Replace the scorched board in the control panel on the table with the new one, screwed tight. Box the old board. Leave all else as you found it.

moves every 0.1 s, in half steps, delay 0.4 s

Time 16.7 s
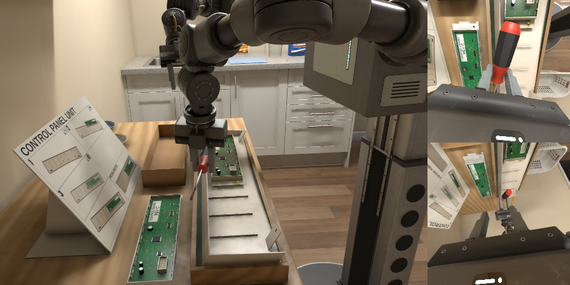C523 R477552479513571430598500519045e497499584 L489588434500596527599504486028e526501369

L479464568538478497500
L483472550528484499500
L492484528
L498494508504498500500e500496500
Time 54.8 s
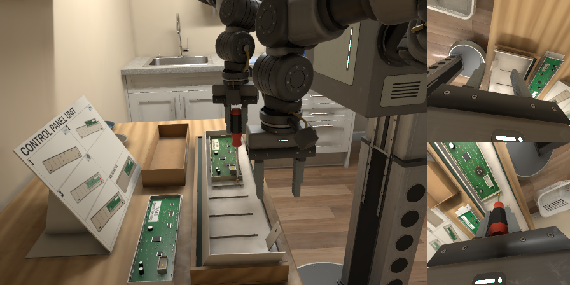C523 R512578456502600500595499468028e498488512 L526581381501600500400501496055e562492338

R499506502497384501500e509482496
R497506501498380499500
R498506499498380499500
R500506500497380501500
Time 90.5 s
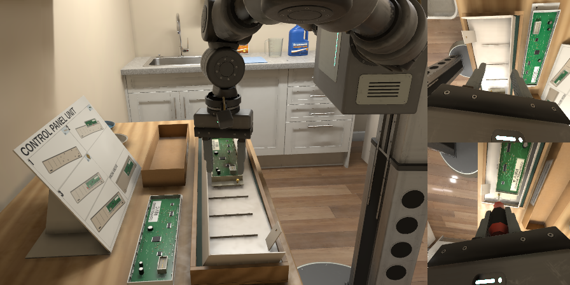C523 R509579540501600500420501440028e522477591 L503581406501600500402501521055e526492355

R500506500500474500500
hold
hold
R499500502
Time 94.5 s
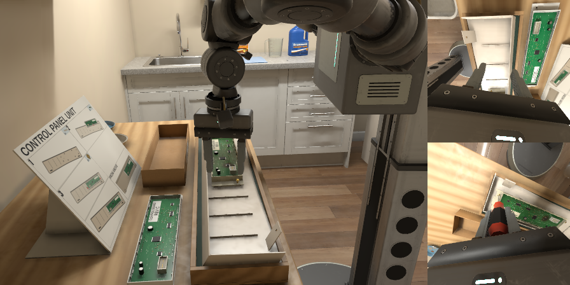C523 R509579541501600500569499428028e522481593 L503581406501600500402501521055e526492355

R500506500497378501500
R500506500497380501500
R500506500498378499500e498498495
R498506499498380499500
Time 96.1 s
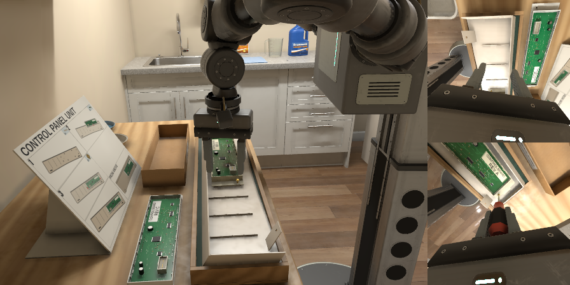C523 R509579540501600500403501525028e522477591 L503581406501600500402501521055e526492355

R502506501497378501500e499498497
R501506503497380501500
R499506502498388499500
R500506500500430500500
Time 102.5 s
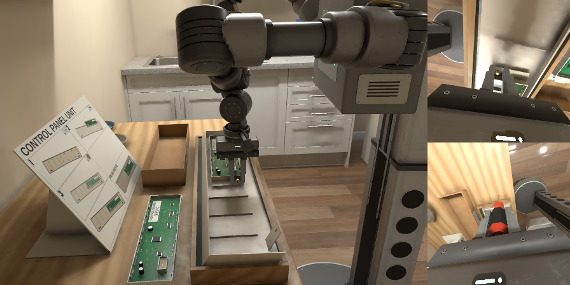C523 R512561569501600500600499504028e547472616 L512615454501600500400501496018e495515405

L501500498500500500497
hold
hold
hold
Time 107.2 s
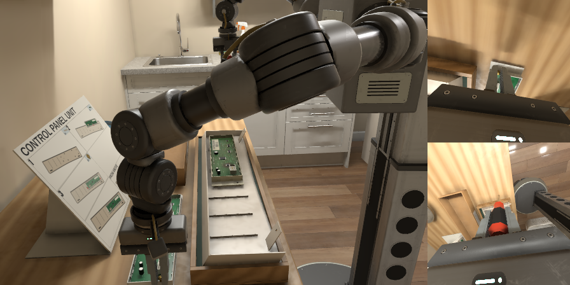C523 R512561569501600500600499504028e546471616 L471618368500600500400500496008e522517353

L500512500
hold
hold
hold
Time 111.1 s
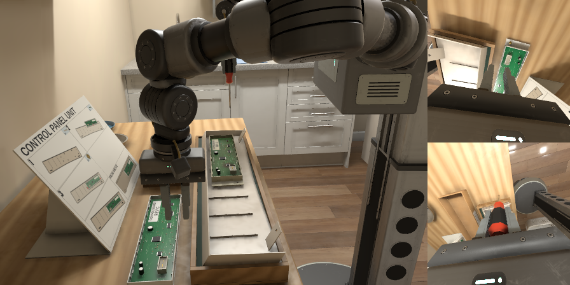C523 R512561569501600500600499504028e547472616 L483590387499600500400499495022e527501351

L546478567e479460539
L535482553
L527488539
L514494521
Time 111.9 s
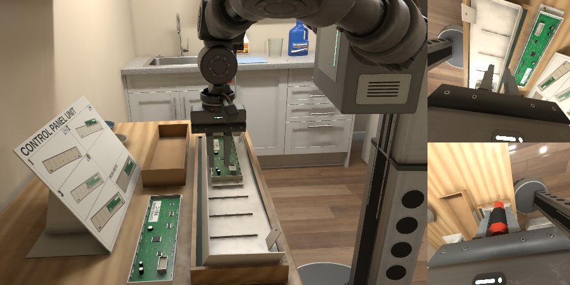C523 R512561569501600500600499504028e547472616 L500581415500600500400500495022e520490361

B500500492
B500500478
L501500503 B500500462
R502500505 L500498504498502499500 B500500449
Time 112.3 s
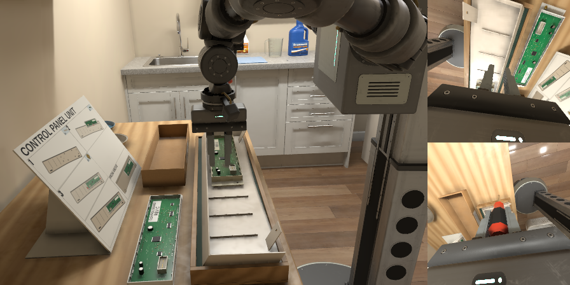C523 R512561569501600500600499504028e547472616 L500581415500600500400500496022e520490361

B500500439
R503500504 L500498504 B500500432
B500500430
B500500430
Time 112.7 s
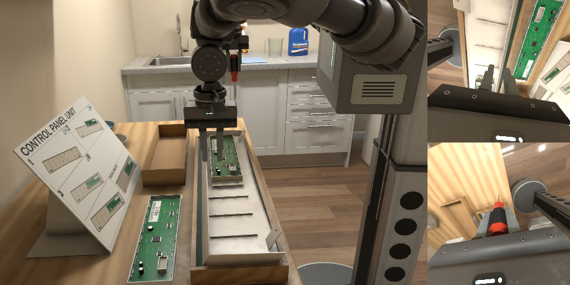C523 R521561579501600500600499493028e561472622 L494581426500600500400500506022e508490372

B500500436
B500500443
L501500498 B500500455
B500500470
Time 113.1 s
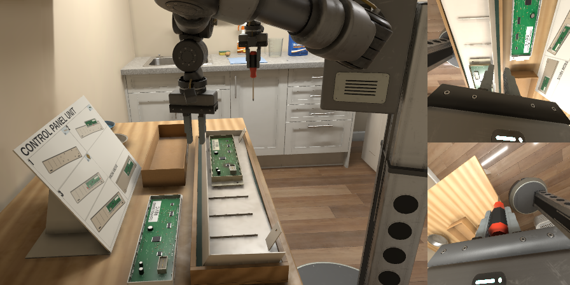C523 R543561596501600499596499473028e591472629 L484581453500600500404500527022e487490396

L500500496 B500500485
R496498495
hold
L499500497
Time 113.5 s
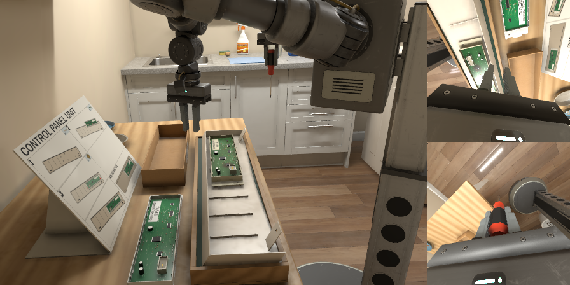C523 R559561605501600499591499460028e611472631 L481581471500600499409500541022e475490415

hold
hold
hold
hold
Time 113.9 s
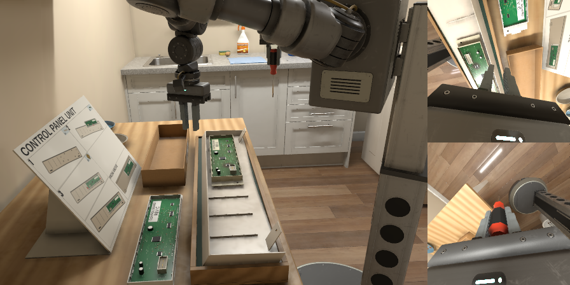C523 R559561604501600499591499459028e612472631 L481581471500600500409500541022e475490415

L508506523500496500500
L521510550500490500500
L530514571500486500500
L535516587500484500500
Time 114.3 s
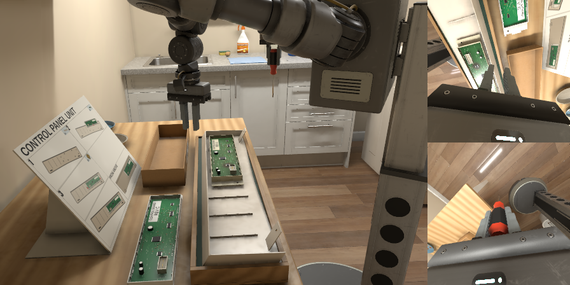C523 R560561605501600499591499459028e612472631 L481581471500600500409500541022e475490415

L540518599500482500500e495502615
L544520605500480500500e501506621
L546522609500480500500e507514622
L546522609503480499500e517514616
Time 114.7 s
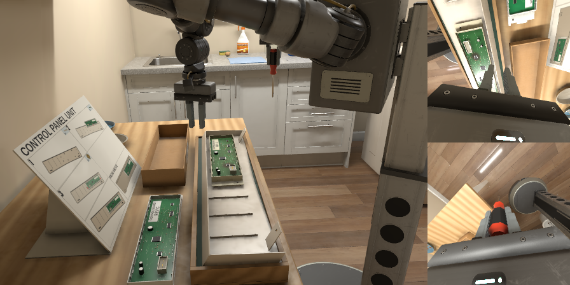C523 R560561605501600499591499459028e612472631 L487584486500600499405501532022e472490432

L546520609503480499500e526518613
L545522608500478500500e531524612
L543522607500480500500e538526607
L541522601502482501500e540526594
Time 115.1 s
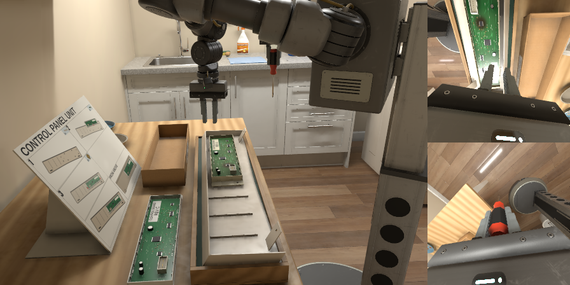C523 R560561605501600499591499459028e612472631 L496589509501600500402501517022e474493459

L534530581502484501500e535534575
L525540559502488501500e530534559
L514546530
L501542507
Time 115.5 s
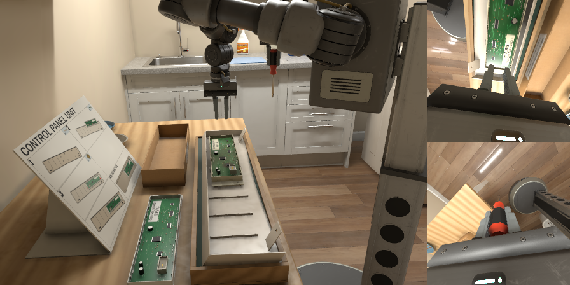C523 R560561605501600499591499459028e612472631 L505594533501600499400501502022e482498483

L498526499
hold
L498500499500500500500
hold
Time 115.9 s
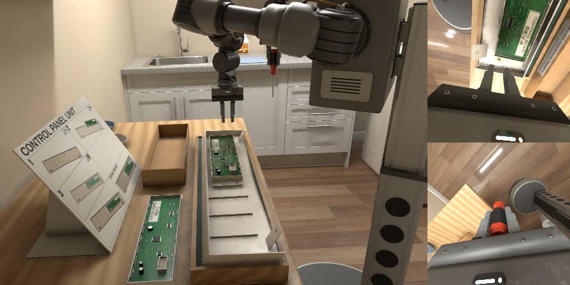C523 R560561605501600499591499459028e612472631 L509602541501600500400501497022e486504491

hold
hold
hold
L502524501
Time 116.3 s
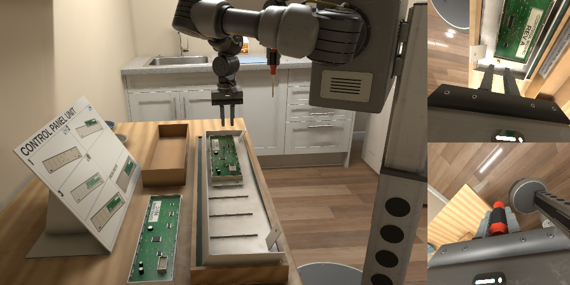C523 R560561605501600499591499459028e612472631 L509604541501600500400501497022e486507492

L504550502
L503554504
L501540503
L502522501
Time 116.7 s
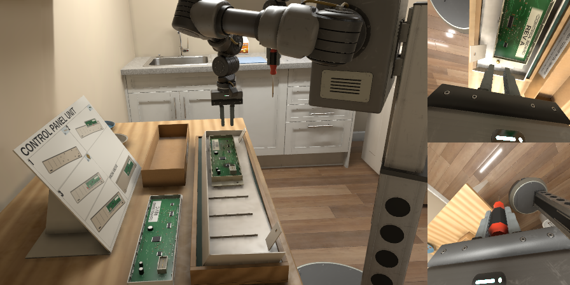C523 R560561605501600499591499459028e612472631 L509606541501600500400501497022e486508492

hold
hold
hold
L498500499500498500496
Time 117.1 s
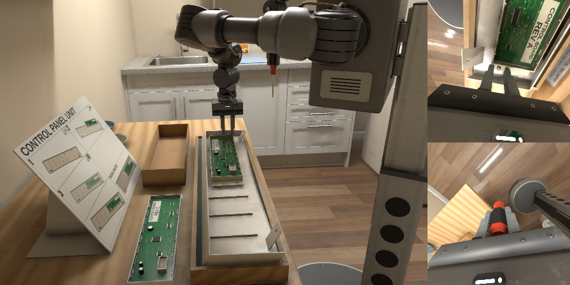C523 R560561605501600499591499459028e612472631 L509614542501600500400501497022e486514494

hold
L500500500
hold
L500500500500500500496
L500500500
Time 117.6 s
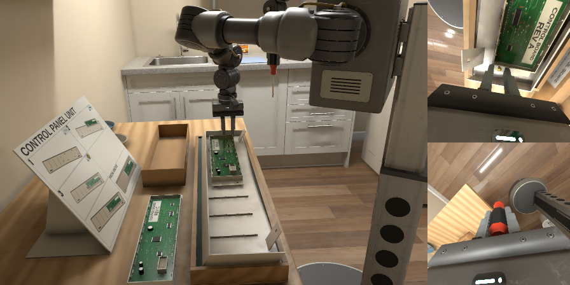C523 R560561605501600499591499459028e612472631 L509615542501600500400501496022e486515494

L501500498500500500497
hold
L500498500500500500497
hold
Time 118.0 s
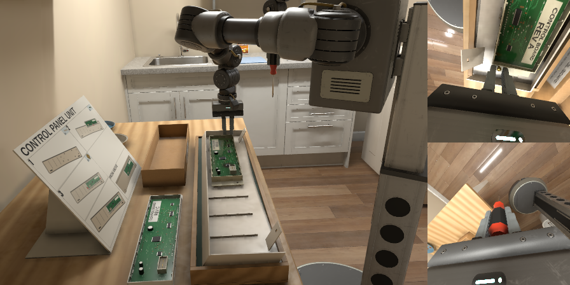C523 R560561605501600499591499459028e612472631 L509615542501600500400501496014e486515494

L500500500
hold
L500500500500500500497
hold
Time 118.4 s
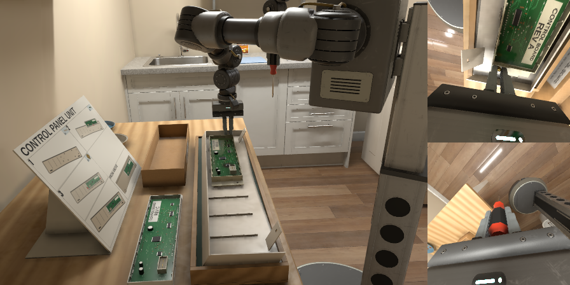C523 R560561605501600499591499459028e612472631 L509615542501600500400501496008e486515494

hold
L500496500
L500492500
hold
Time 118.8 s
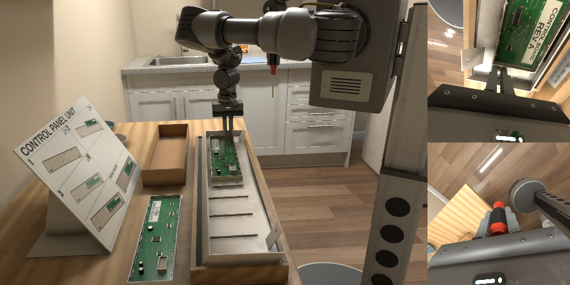C523 R560561605501600499591499459028e612472631 L509615542501600500400501496008e486515494

hold
hold
L501474498
L498448495
L488440476e486448472
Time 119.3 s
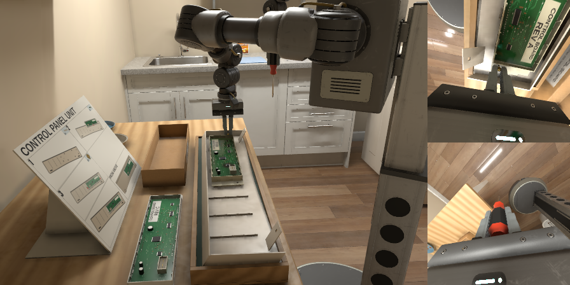C523 R560561605501600499591499459028e612472631 L509614542501600500400501496008e486515494

L476448451
L462468423
L451488401
L447500392e452490395
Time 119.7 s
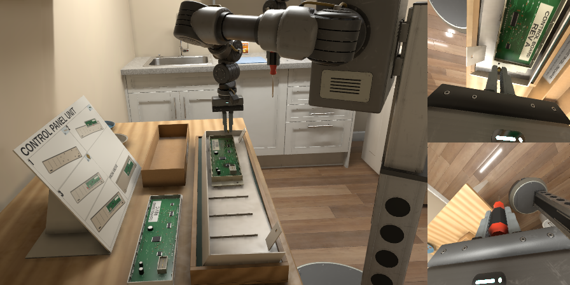C523 R560561605501600499591499459028e612472631 L509607541501600500400501496008e485508491

L447502395500500500500e462490398
L448500393e467494392
L448498393e473496386
L448500393e481496383
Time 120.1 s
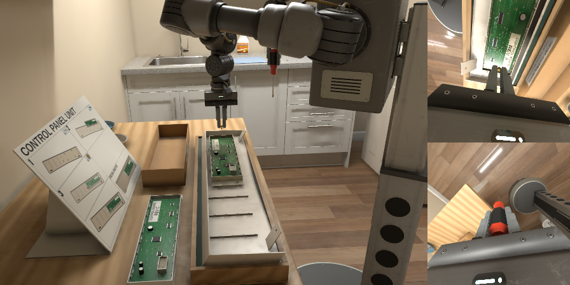C523 R560561605501600499591499459028e612472631 L500601523501600500400501496008e475503471

L447500395e489498385
L448500393e497500383
L449500396e505500385
L447500395e513506387
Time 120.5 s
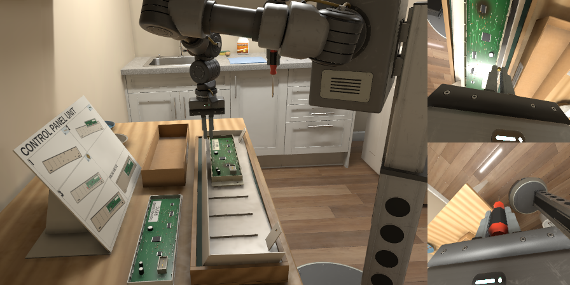C523 R560561605501600499591499459028e612472631 L489601500501600500400501496008e469502446

L449502396499500502500e519510388
L453520405e520520404
L461540420e517540425
L476556451e508552459
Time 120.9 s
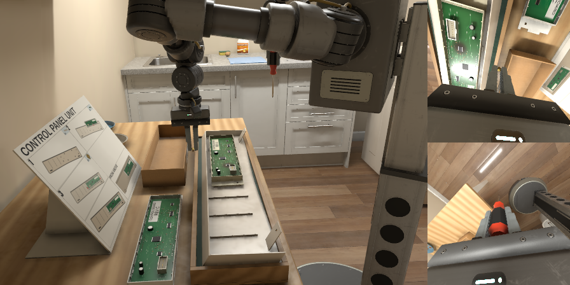C523 R560561605501600499591499459028e612472631 L479601479501600500400501496008e470502426

L492562482e498542495
L498552499
L501538503
L502522501
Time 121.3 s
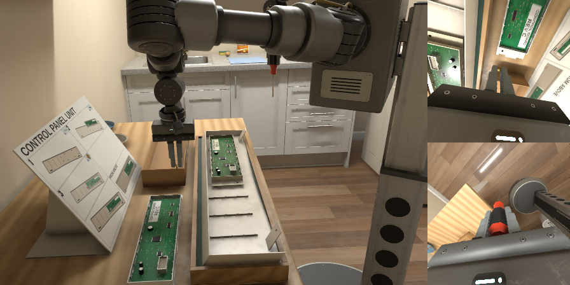C523 R560561604501600499591499459028e612472631 L469607457500600500400500496008e474510403

hold
hold
hold
hold
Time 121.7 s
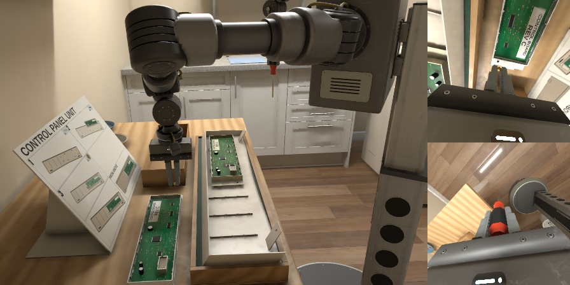C523 R560561605501600499591499459028e612472631 L468617456500600500400500496008e473515405

hold
hold
hold
hold
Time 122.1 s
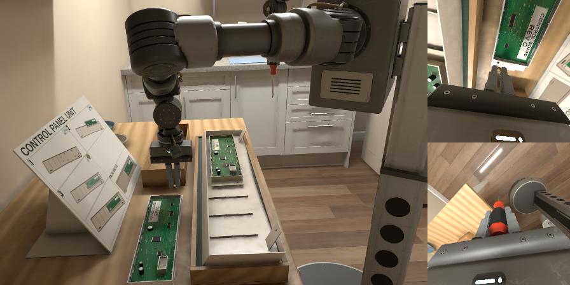C523 R560561605501600499591499459028e612472631 L468618456500600500400500496008e473515405

L502516501
L504530502
L504530502
L502522501
L501512498
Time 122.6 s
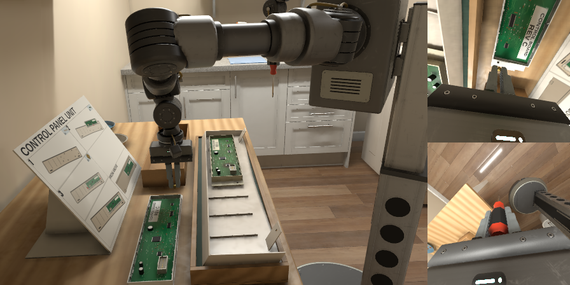C523 R560561605501600499591499459028e612472631 L468619456500600500400500496008e473516406

hold
L500500500
hold
hold
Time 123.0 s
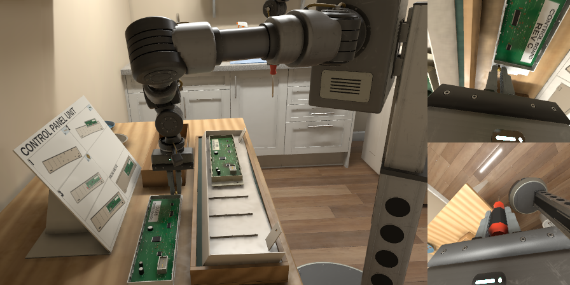C523 R559561605501600499591499459028e612472631 L469624456500600500400500496008e473519407

hold
L499502502
L499506502
L500510500
L501510498
L501508498
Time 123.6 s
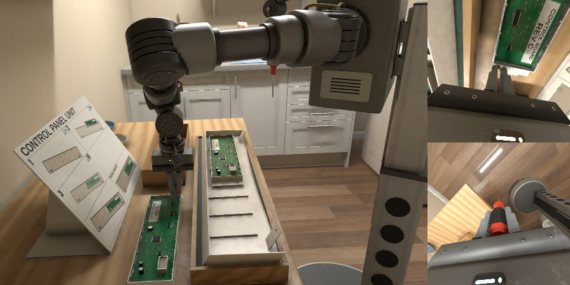C523 R560561605501600499591499459028e612472631 L468624456500600500400500496008e473520407

hold
hold
L500498500500500500514
hold
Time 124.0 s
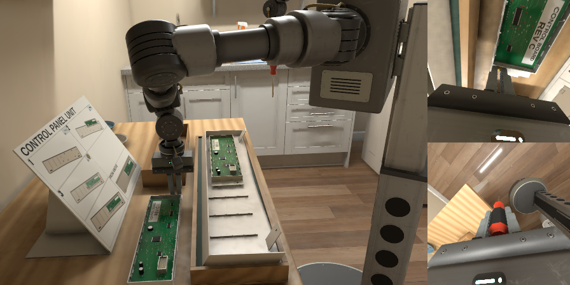C523 R560561605501600499591499459028e612472631 L468626456500600500400500496008e473521407

hold
hold
hold
hold
R484500483500496500500 L500474500500500500540
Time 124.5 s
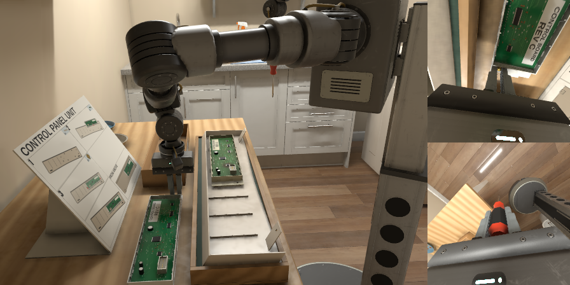C523 R560561605501600499591499459028e612472631 L468626457500600500400500496022e473521407

R464498465500492500500 L500442500500500500540
R448498449500488500500 L500418500500500500540
R437498439500486500500 L502406501
R430498431500484500500e414484454 L511402517
R422496425499484502500e409484445 L522408539
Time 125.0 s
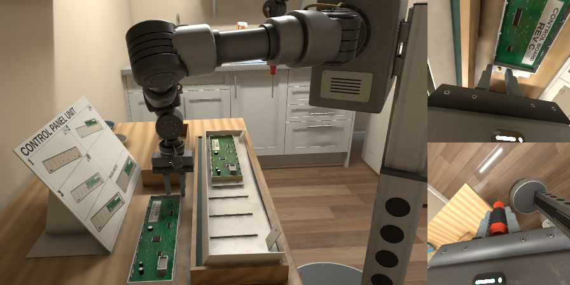C523 R557561602501600499592499461028e607471629 L469622457500600500400500496043e473517406

R420498425499482502500e409490440 L540444569
R418498424499482502500e414496436 L555482597
R418500424500482500500e417498431 L563498611
R419498423500482500500e421500426 L565500612501500498500
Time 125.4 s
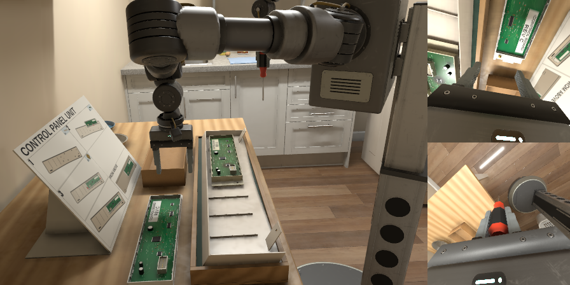C523 R543561588502600500596498471028e588468619 L470602459500600500400500496076e474506405

R420498421501482503500e426504422 L564500609
R420496421501482503500e432506419 L563500606
R422498422499482502500e436508416 L563498606
R428504432499484502500e445512421 L560500600
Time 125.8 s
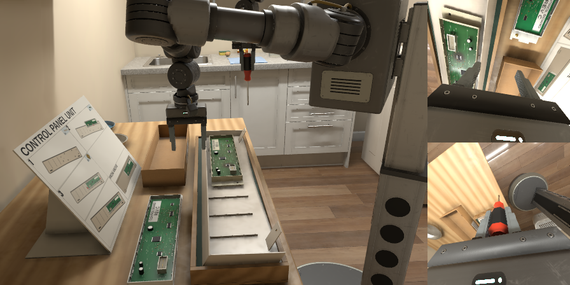C523 R525561571502600500599498485028e569467603 L482597480500600500400500496076e469503430

R444520447501488503500 L553502592
R464536465501492503500 L545508576501502498500
R483544484500496500500 L530520550
R495538497 L515530524
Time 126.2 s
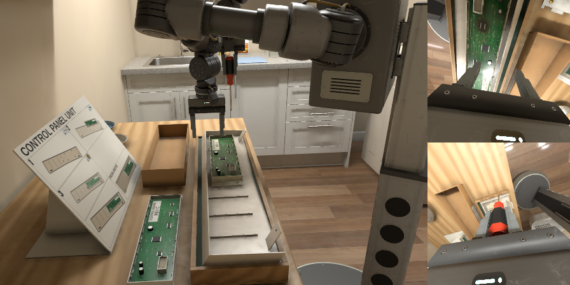C523 R508560553502600500600498498028e555469584 L495597504500600500400500496076e471503457

R500522500 L505522507
hold
hold
hold
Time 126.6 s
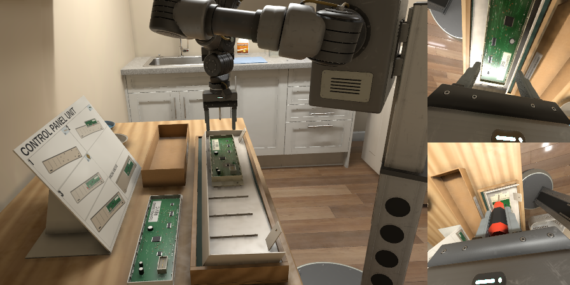C523 R501568547502600500600498504028e549475579 L503600518501600500400501496076e474507470

hold
hold
hold
R500500500
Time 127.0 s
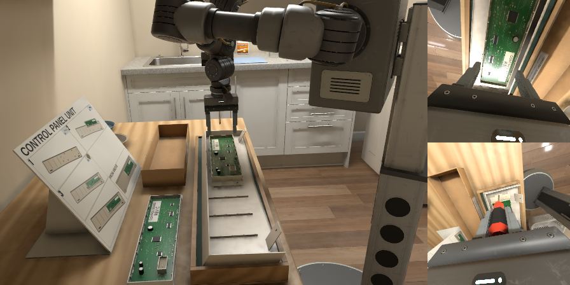C523 R501570547501600500600499503028e549476579 L503602518501600500400501496076e474508471

hold
hold
R502512501 L500514500500500500515
R502526501 L500528500
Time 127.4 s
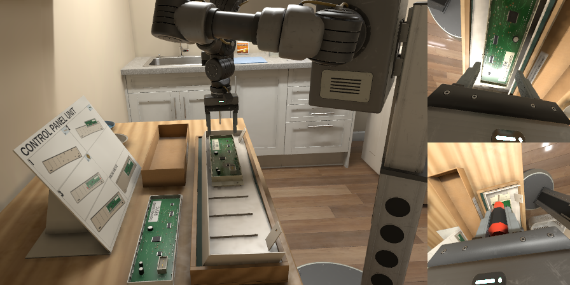C523 R501570547501600500600499503028e549476579 L503602518501600501400501497076e474508471

R500532500 L500532500
R500532500 L499532502
R502532501499498502500 L500532500
R503530499 L501530498
R503526499 L503528499
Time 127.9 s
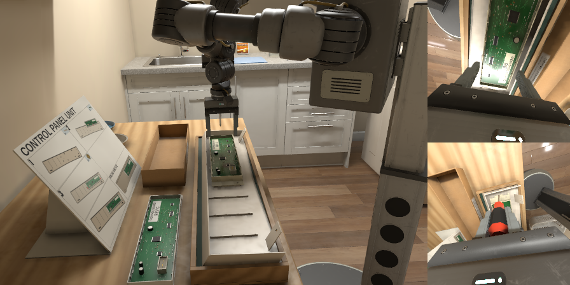C523 R502574547501600500600499503028e548479580 L503606518501600500400501497091e474512471

R500522500 L502524501e502512505
R500512500 L500514500
hold
hold
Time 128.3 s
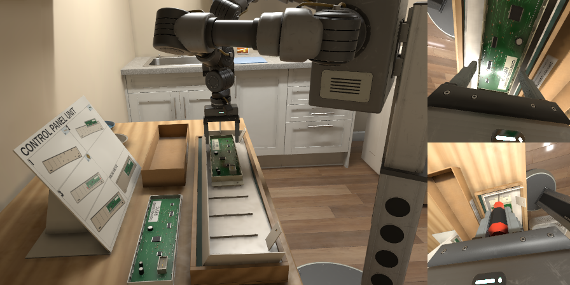C523 R502581547501600500600499504028e546484581 L503613518501600500400501497091e474517472

hold
R499504502 L498502499500500500460
R499508502e496500495 L496502498498498499460
R500510500 L496502498498498499460
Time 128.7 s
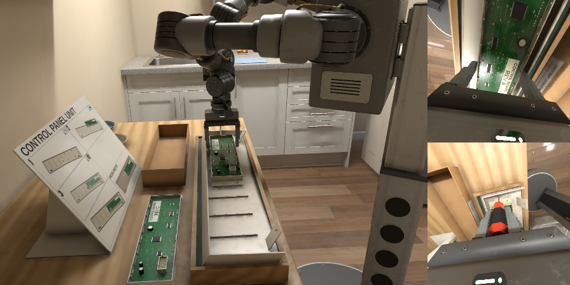C523 R502583547501600500600499504028e546485581 L503615518501600501400501496091e474517472

R500512500 L498502499500500500490
R498514499 L498502499500500500490
L498502499500500500490
hold
